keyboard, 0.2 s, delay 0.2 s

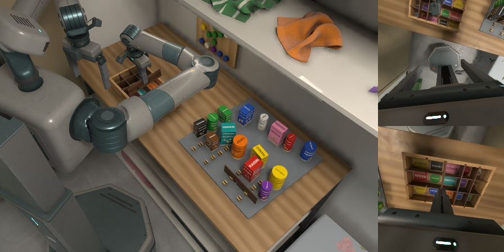R -201 1047 1092, 9 99 7, -64 0 77, 3. L -356 838 881, 0 100 0, 89 0 -46, 128. Base. Camera 1177, 0 79 62, 100 0 0

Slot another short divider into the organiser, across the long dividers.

R> f6 x3
